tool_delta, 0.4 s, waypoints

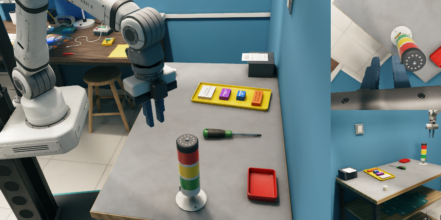R -66 448 616, 0 100 -1, 83 1 56, 18. Camera 748, -5 57 82, 100 9 0

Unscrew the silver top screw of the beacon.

R479555492500500524500
